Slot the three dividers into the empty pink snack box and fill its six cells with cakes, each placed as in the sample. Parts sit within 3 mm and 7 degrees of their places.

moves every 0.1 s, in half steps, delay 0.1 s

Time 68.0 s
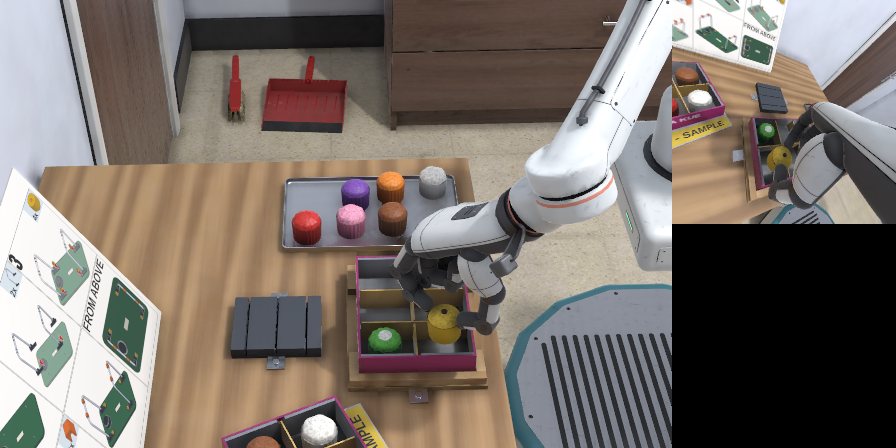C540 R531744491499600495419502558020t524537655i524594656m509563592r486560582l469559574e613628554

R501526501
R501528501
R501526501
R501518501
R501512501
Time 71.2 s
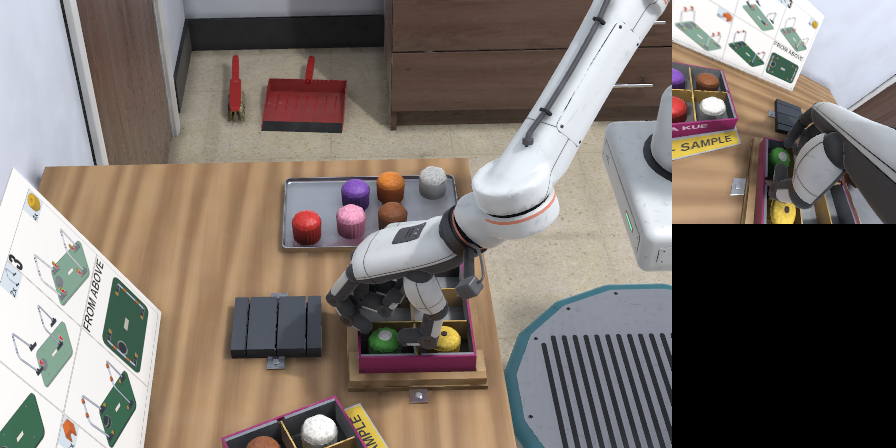C540 R512752491495600497407496536018t524538655i524595657m509562606r486557594l469556585e605632551

R507498502
hold
R504498502
hold
hold
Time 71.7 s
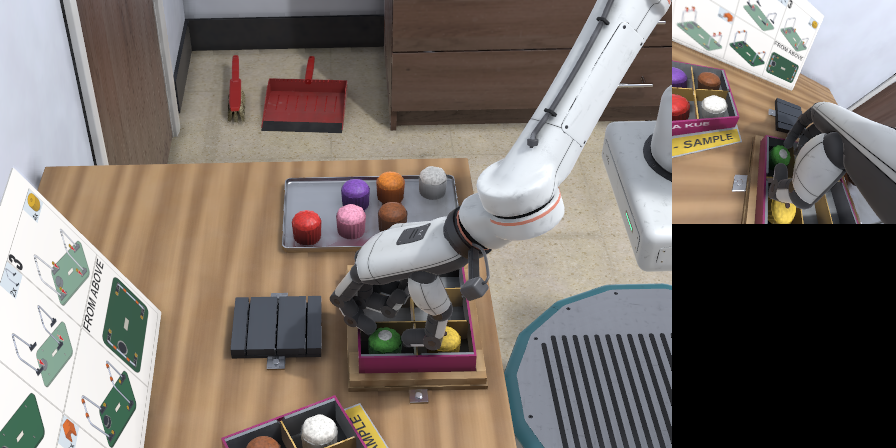C540 R513752491495600497407496536018t524538655i524595657m509562606r486557594l469556585e606632551

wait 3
R504498502
hold
R506498503
R506498503
hold
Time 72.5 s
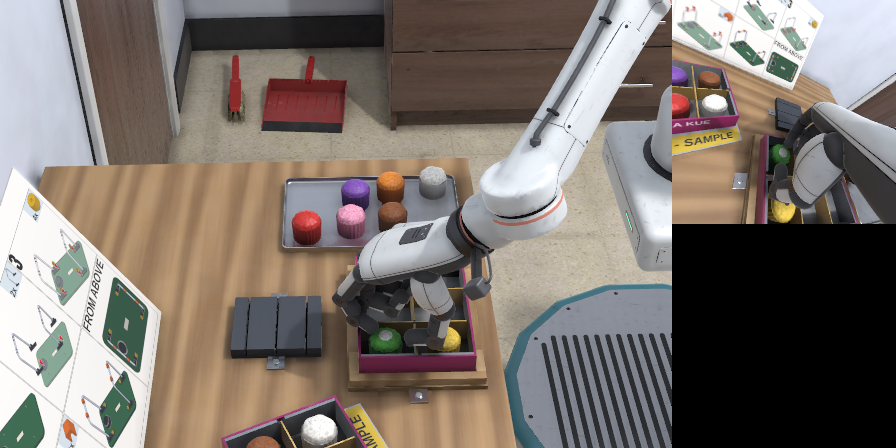C540 R514752491495600497407496536018t524538655i524595657m509562606r486557594l469556585e606632551

hold
hold
R501488501t500495500i499504500
R501480504t500494500i499506500
R499472517
R496472537
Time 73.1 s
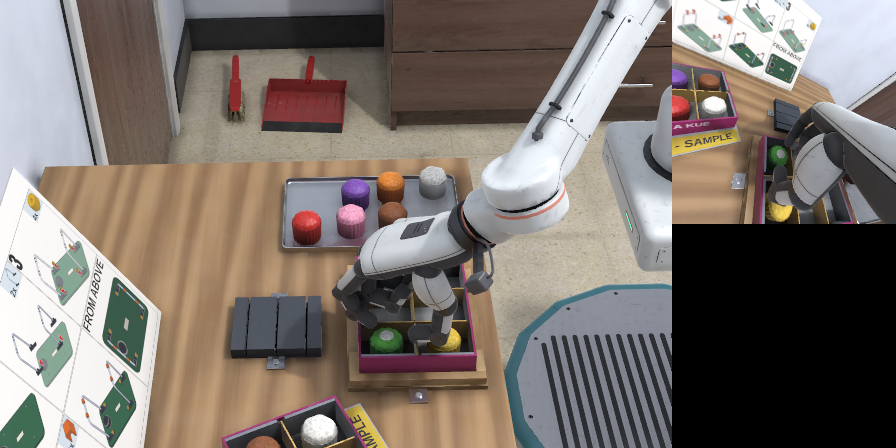C540 R514749491495600497407496536025t524534655i524599657m509562606r486557594l469556585e607631552

R490476572499500499500
R486482603
R484488624
R482492631
R482496631
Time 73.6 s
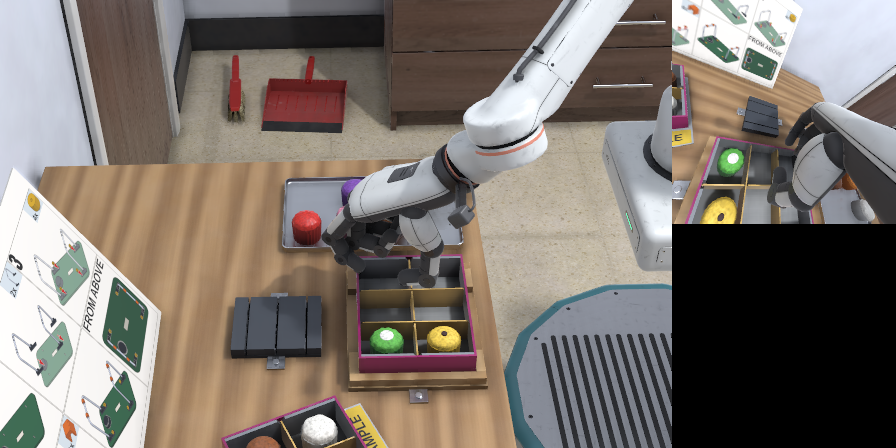C540 R511744515496600496407497536027t524533655i523601657m509562606r486557594l469556585e611625565

R484496630501500499500
R484498632
R484498630
R484502627
R482504625
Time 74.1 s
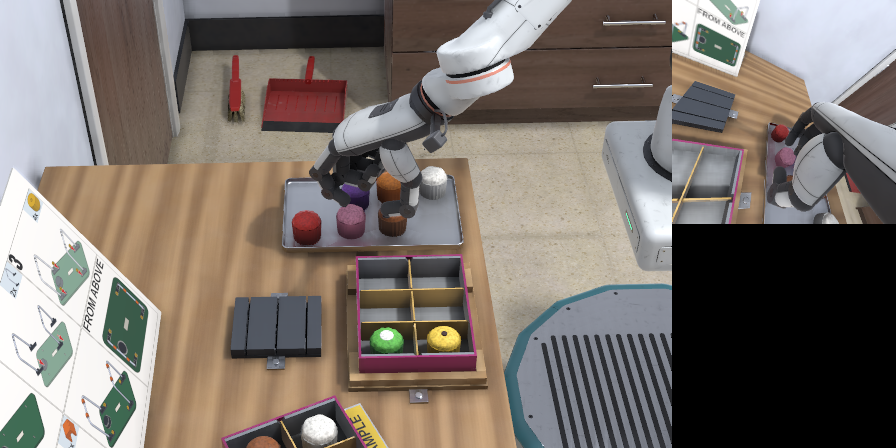C540 R506744550497600496406499535027t524533655i523601657m509562606r486557594l469556585e617621579

R485506604
R490508577
R495514545
R498516524
R500510508
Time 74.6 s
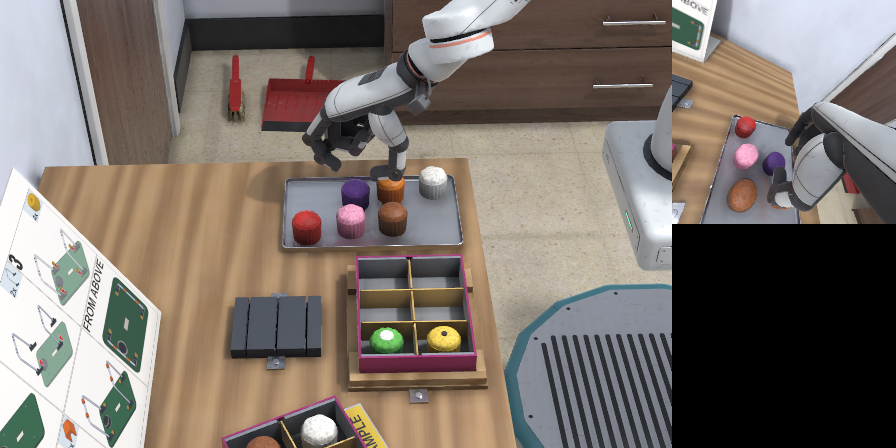C540 R503747572497600495407499535027t524533655i523601657m509562606r486557594l469556585e618620584

R500500503500500500500
hold
hold
R501506499
R501516499
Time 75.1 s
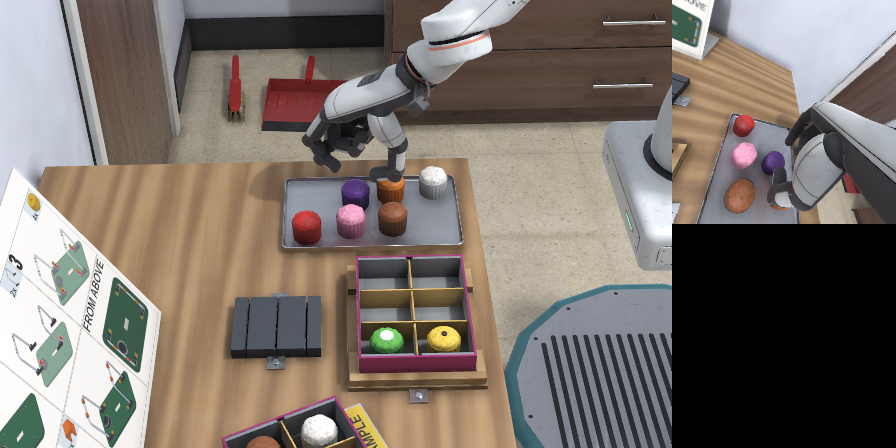C540 R502748573497600496406499535027t524533655i523601657m509562606r486557594l469556585e617620584

R501524501
R501526501
R501522501
R500514500
R501506501
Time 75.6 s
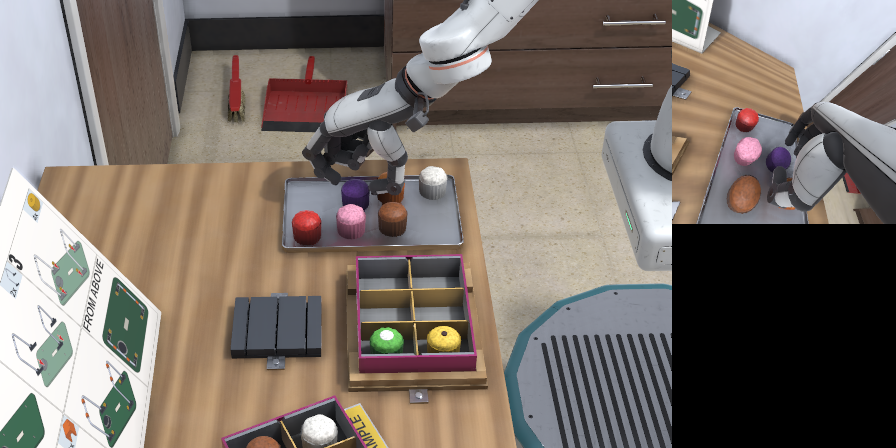C540 R502755572497600496406499535027t524533655i523601657m509562606r486557594l469556585e612621583

hold
hold
hold
Rt500506500i500498500
Rt501508500i501496500
R500500500
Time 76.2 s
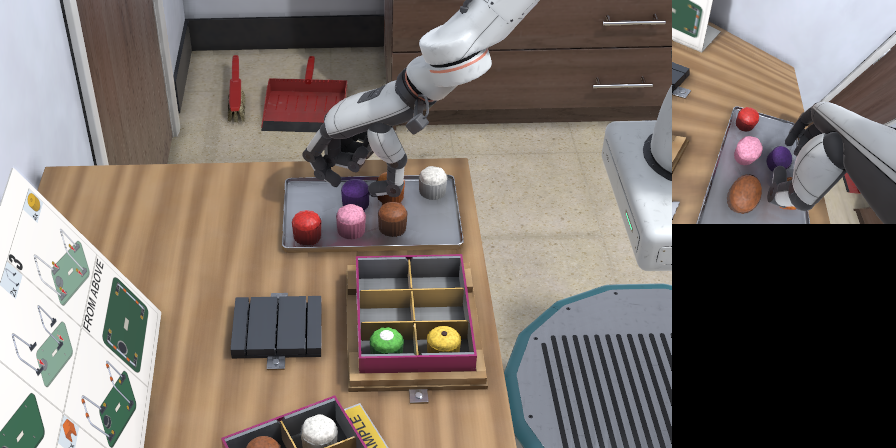C540 R502755572497600496406499535024t524535655i523600657m509562606r486557594l469556585e612622583

Ri501495500
Rt500501500i500495500
Rt500498499i500498499m500499499r500500499
Rt499501498i500497498m500499496r500500496l501500497
Rt500502498m500499495l501501496
Rt500504499i500496499m500500495r500500496
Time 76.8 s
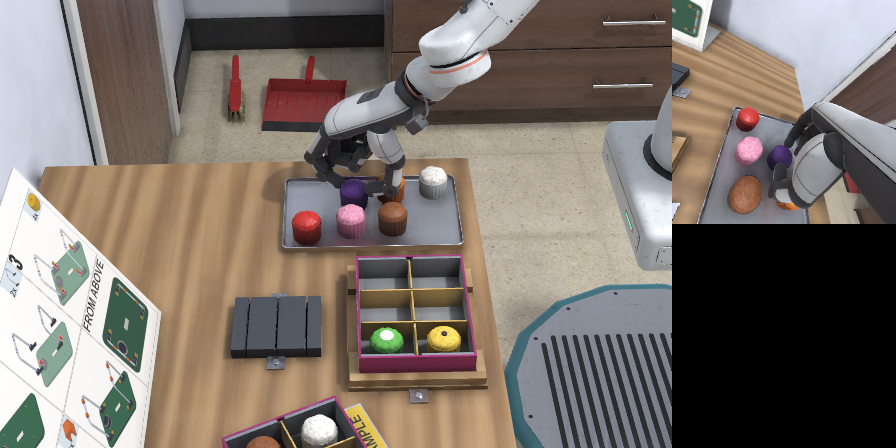C540 R502755572497600496407499535019t524538655i524595656m509562604r486557593l470556584e612622583

R501494501m500500495r500500496l501501496
R501490501m500500496r500500496
R501484501m500500496r500501496l500501497
R503480500m500500496r500501496l500501497
R503470500
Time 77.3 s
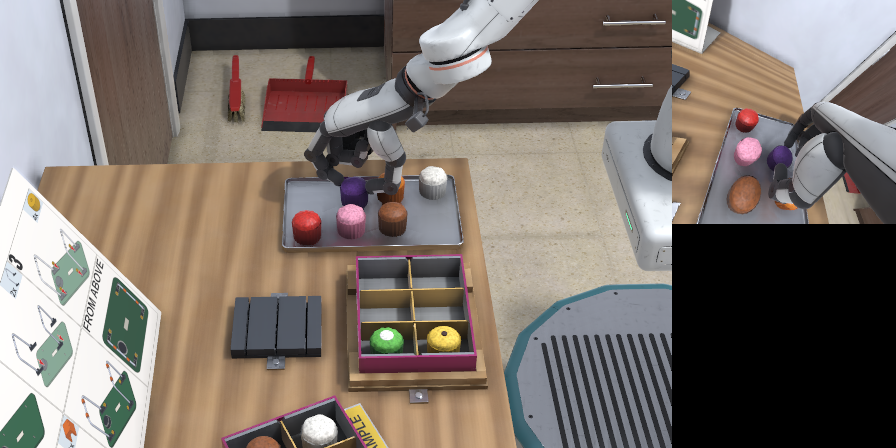C540 R502754572497600496407499535019t524538655i524595657m509561597r486557586l470557578e613621583

R502460496m500501497r499501497l500501497
R504450477500502500500
R509448451501506501500
R515456416503508500500m500501499r500502498
R518468387501510499500
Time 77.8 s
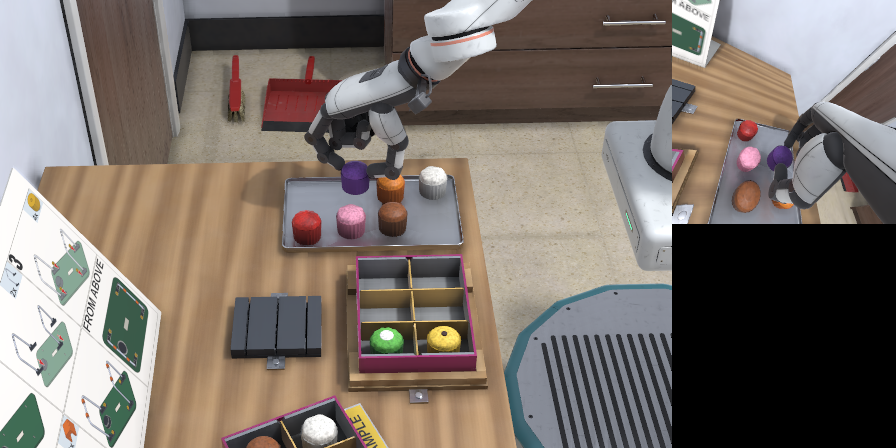C540 R503743567496600496407498538019t524538655i524595657m509563593r486558582l469559574e620620583

R519482373500510500500
R520490372500510500500
R520496372500510500500
R520498375499510499500
R519502379499512499500
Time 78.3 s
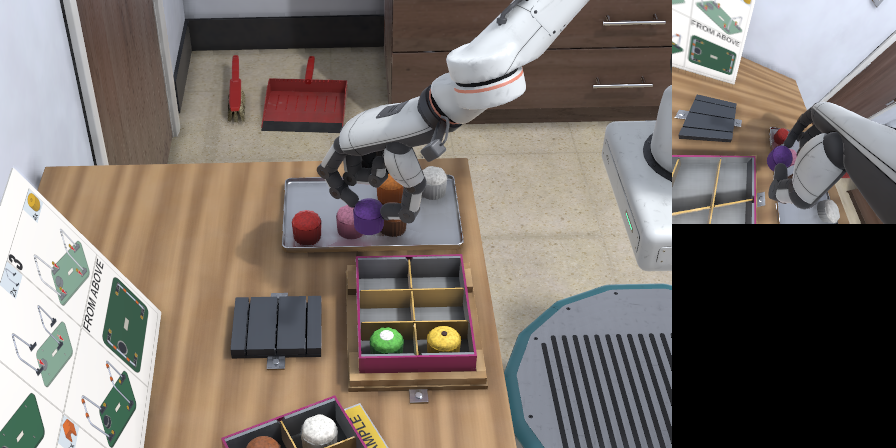C540 R508738535494600498412496547019t524538655i524595657m509563592r486560581l469559574e617621574

R518506390499512501500
R515512413499510501500
R509514440499508499500
R506516465499508499500
R505518482499506501500
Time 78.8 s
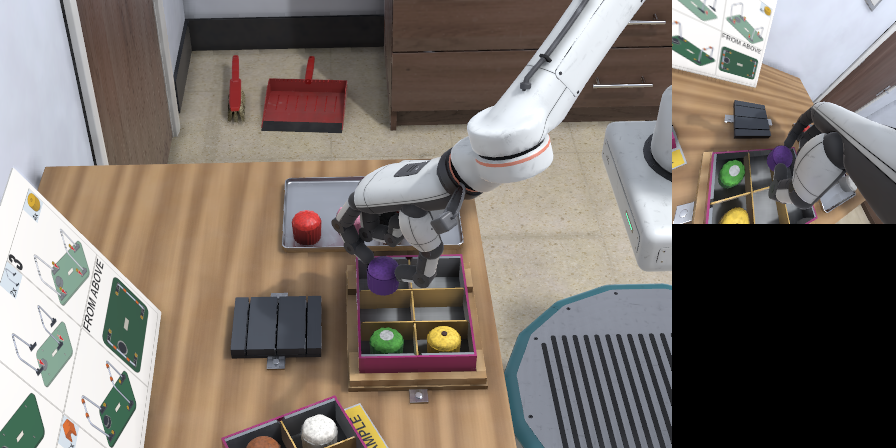C540 R512740508494600500417495556019t524538655i524595657m509563592r486560581l469559574e609627559

R503510494
R500502500497500500500
R500498503
hold
R501498501500500500500
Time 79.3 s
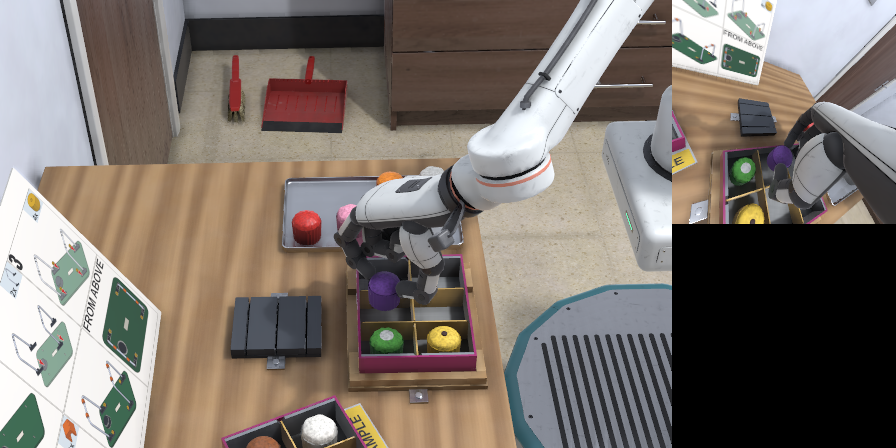C540 R512743506493600499419495558019t524538655i524595657m509563592r486560581l469559574e608629557

R503504500
R503512500
R503522503
R503526503
R501526501
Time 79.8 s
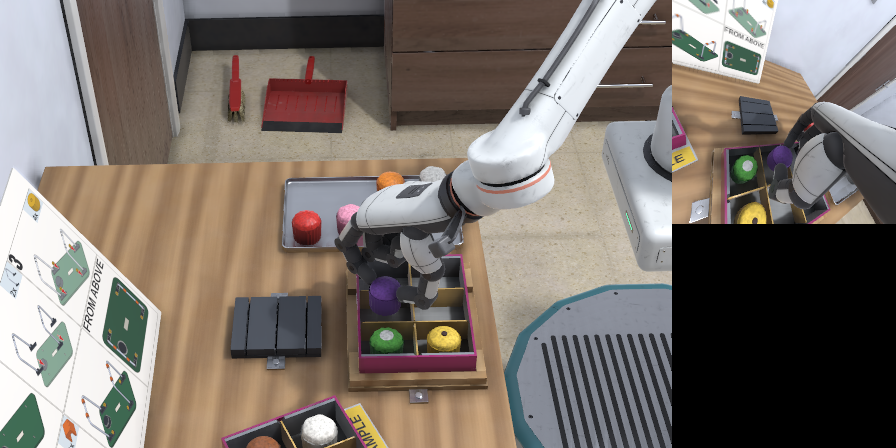C540 R513745505494600499419495558019t524538655i524595657m509563592r486560581l469559574e607629556

R501522501
R501518501
R501514501
R501506501
hold
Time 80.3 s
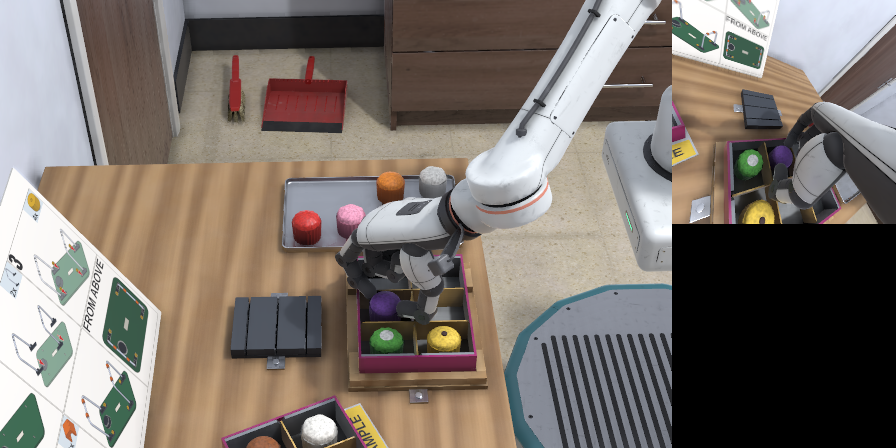C540 R513752505494600499419495558019t524538655i524595657m509563592r486560581l469559574e605631554

hold
R501498501t501503499i500497499
R501500501t500501500i500499500
Rt500499500i500501500
Rt500498500i500502500
Rt500497500i500503500
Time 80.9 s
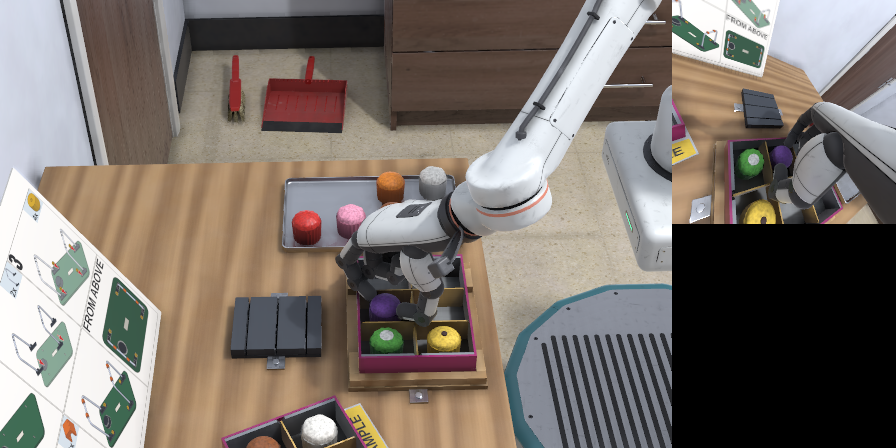C540 R513752505494600499419495558020t524538655i524595657m509563592r486560581l469559574e605631553

Rm500499506r500499502l501498503
Rm500499508r500496505l500498505
R501490501t499497500i499503500m500500509r500498509l500499505
R501482504m500500506r500499507l500500504
R498472507m500499504r500501505
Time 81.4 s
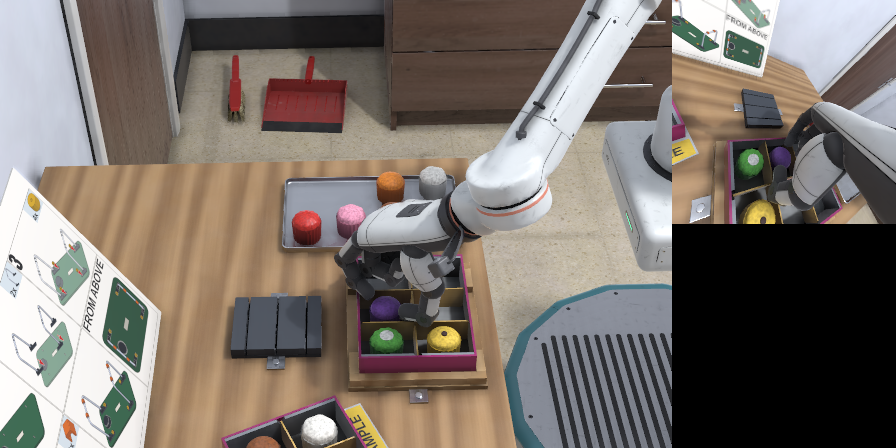C540 R513752505494600499419495558024t524535655i524599657m509562599r486557586l469557578e605631554

R492466515t500499500m500499503r500500503l500500502
R477470540m500500502r500500503l500500502
R462478568499500499500m500500502l500500502
R450486590
R445490600r500500501l501499501
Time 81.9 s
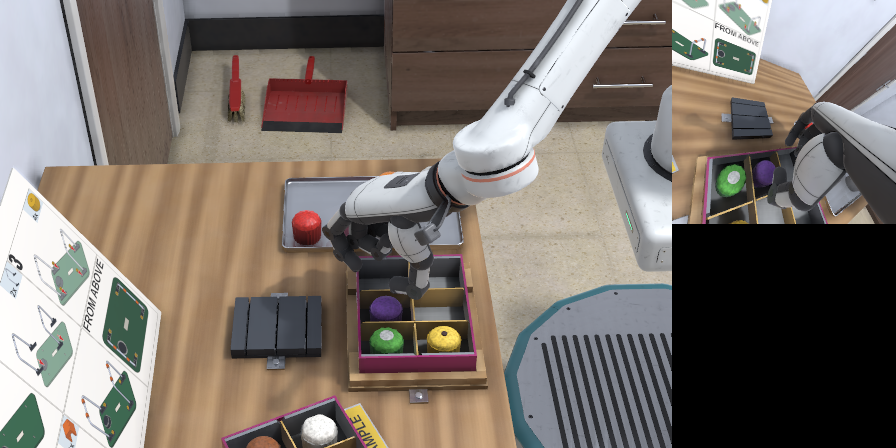C540 R508745514494600499419496558027t523532655i523601657m509562605r486557593l469557582e606628559

R442494603500500500500l501499501
R444498601l501499501
R444500598500502500500l501499501
R447502593
R459506573
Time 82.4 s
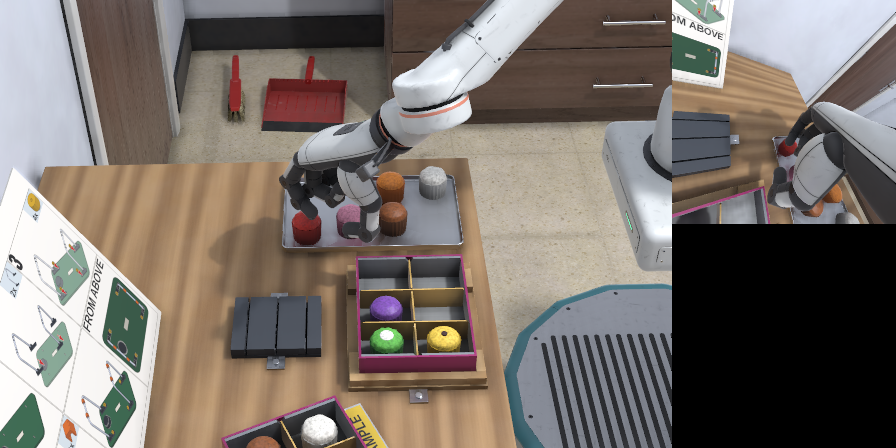C540 R492744541496600498419498558027t523532655i523601657m509562605r486557594l470556584e602627569

R471510554l500500501
R485514531
R492516515500500500500
hold
R500502503
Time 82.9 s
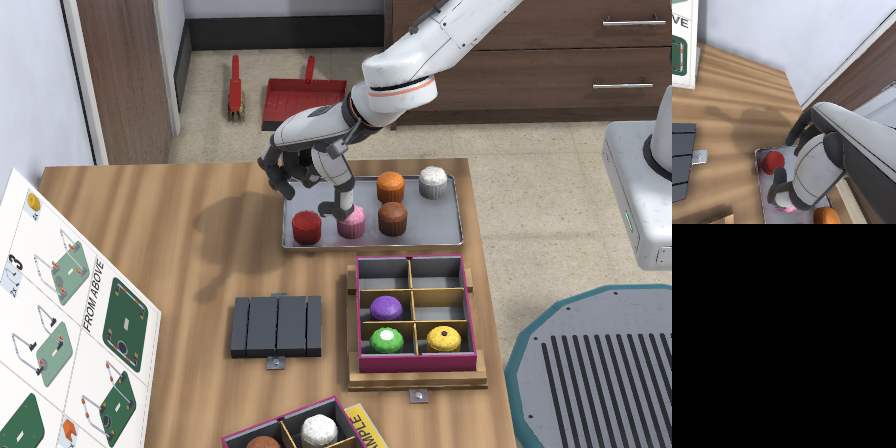C540 R484748553497600497419499558027t523532655i523601657m509562605r486557594l470556585e598629572

hold
hold
R503506500
R503514500500500503500
R501522501
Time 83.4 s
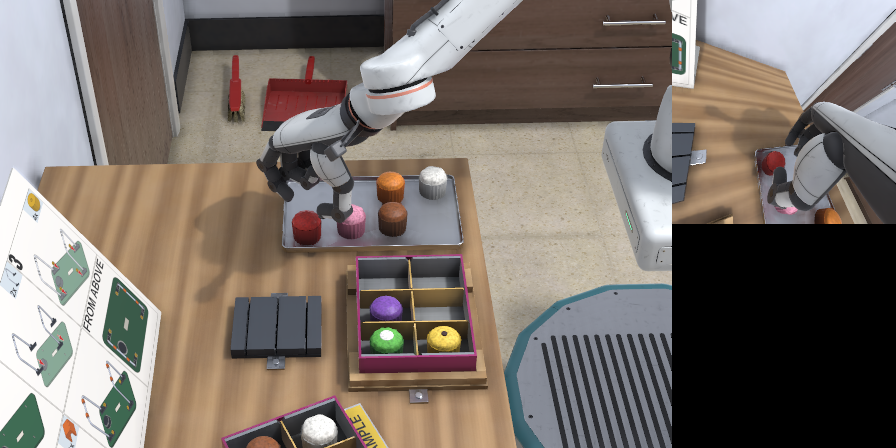C540 R484749553496600497419499559027t523532655i523601657m509562605r486557594l470556585e597629572

R501524501
R503522503
R503514503
R501506501
hold
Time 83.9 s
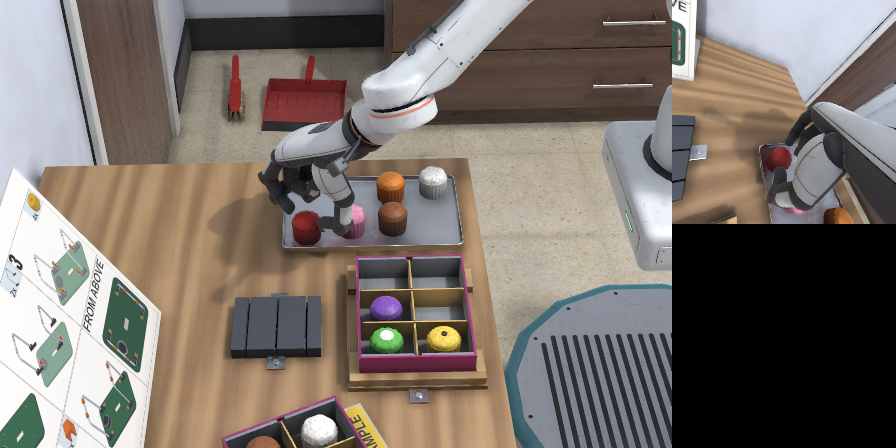C540 R484755553496600497419498558027t523532655i523601657m509562605r486557594l470556585e595630571

R503498500
hold
Rt500505500i500498499
Rt501507500i501496500
Ri501496500
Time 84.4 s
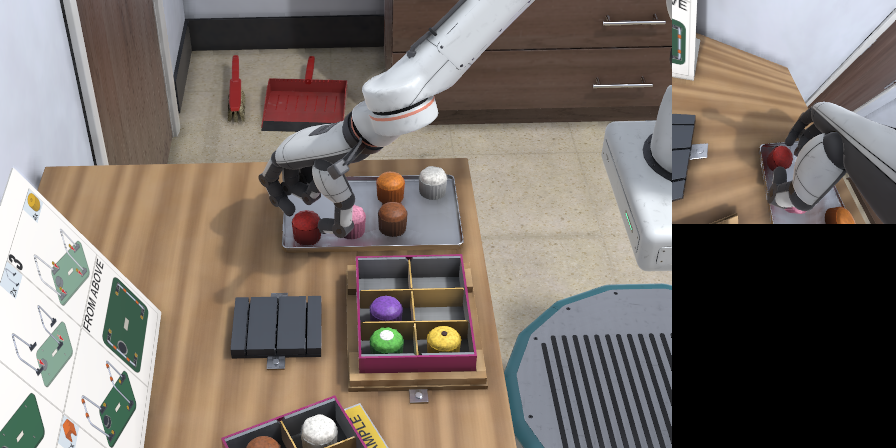C540 R484755553495600497419498559026t523533655i523600657m509562605r486557594l470556585e594630571

Rt501504500i501495500
Ri500495500
Rt500497500i500499500
Rt499499499i500498499m500500499r500500499l500500499
Rt500502498i501497498m500499495r500500496l501500496
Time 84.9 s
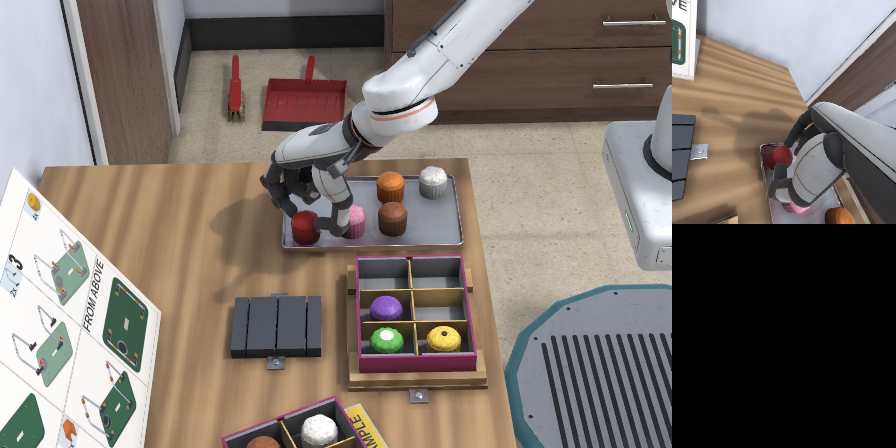C540 R484755553495600497419498558019t524538655i524595657m509562605r486557594l470556585e595630571

Rt500504499i501495499
R501494501m500500495r500500496l501501496
R501490501i500496499m500500495r500500496l501501496
R501484501r500500496
R501480501m500500496r500501496l500501497
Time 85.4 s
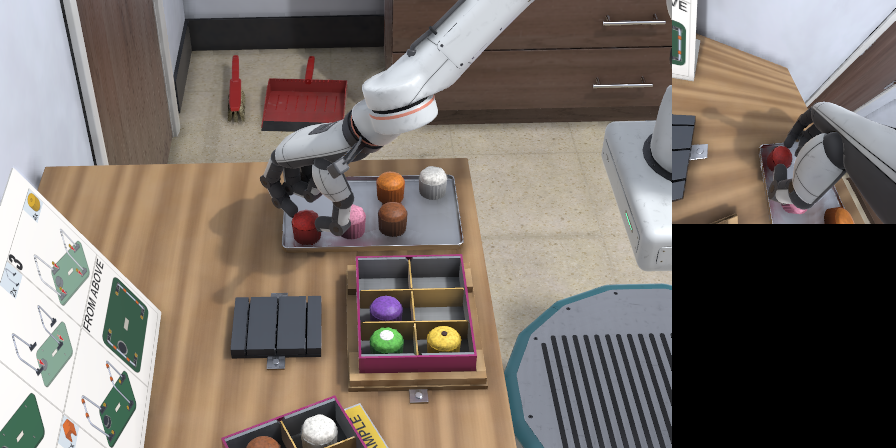C540 R484755553495600497419498558019t524537655i524594657m509561599r486557589l470556580e595630571

R501470501m500500496r500501496l500501497
R506460500
R519450485m500501497r499501497l500501498
R537448466
R560454441499502499500
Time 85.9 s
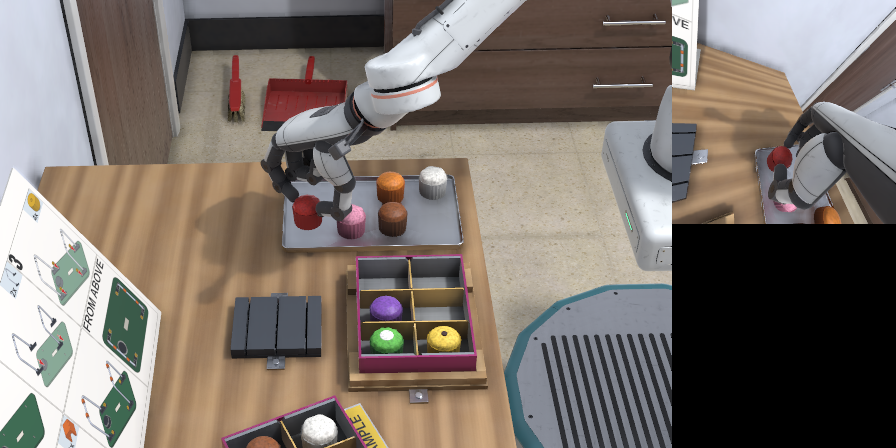C540 R486746552495600497419498559019t524537655i524594657m509561593r486558583l470558575e600628572

R578466422m500501499r500502499l500500499
R588480410500502497500
R590490409499502496500
R590496411
R590498411
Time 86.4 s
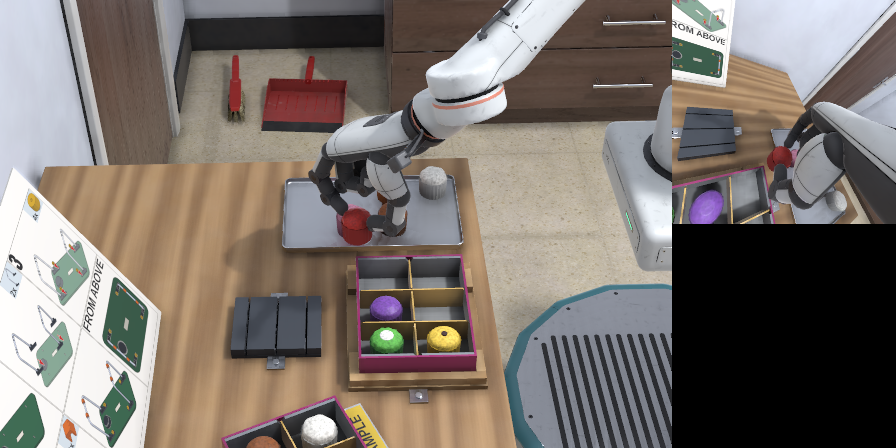C540 R506738532495600497420498560020t524537655i524594657m509563591r486560582l469558574e611624570

R588502416499502496500
R581508422
R563512439497502494500
R546514455
R526516476
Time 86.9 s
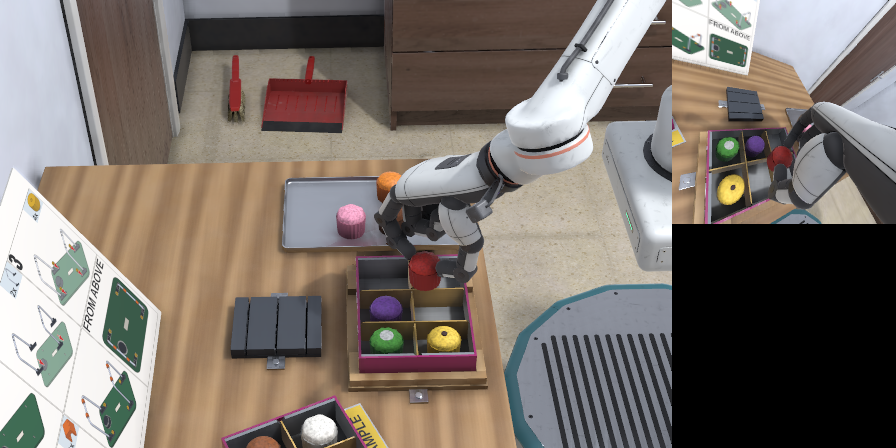C540 R527739510496600497421499562020t524537655i524594657m509563591r486560582l469558574e617623564

R513518488497500497500
R507512496
hold
R501498501
hold
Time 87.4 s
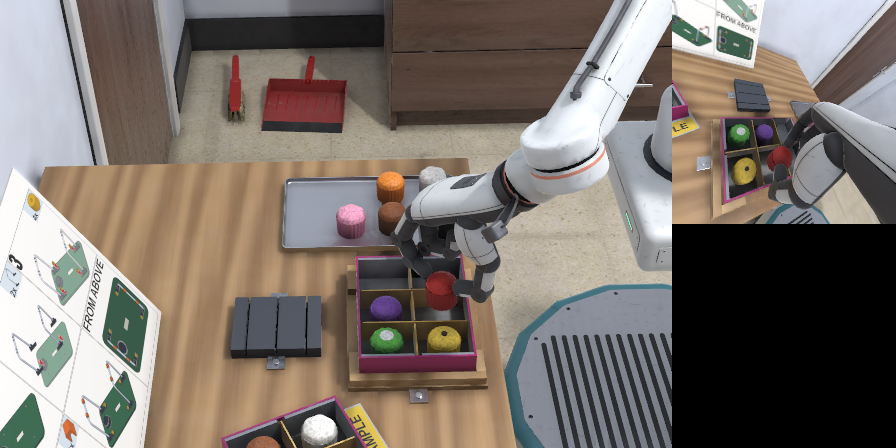C540 R531743506498600496422501562020t524537655i524594657m509563591r486560582l469558574e616624562

hold
hold
R501504501
R501514501
R500522503
R500526503
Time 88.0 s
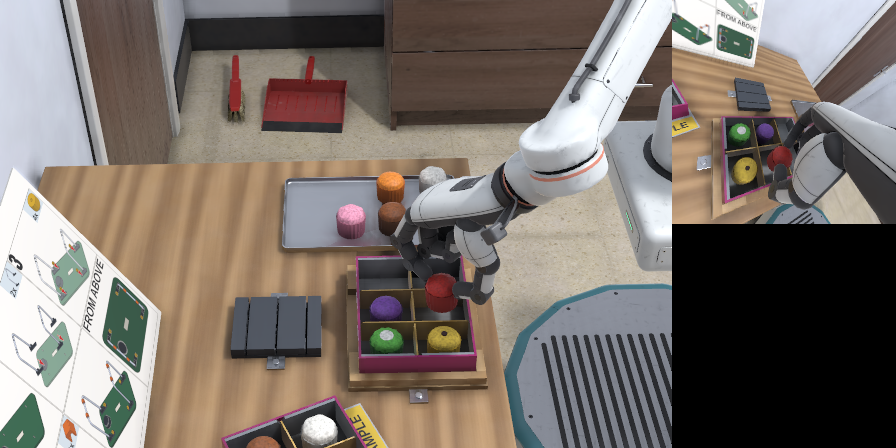C540 R531744506498600495422502562020t524537655i524594657m509563591r486560582l469558574e616625561

R501526501
R501526501
R501520501
R503512503
R501506501
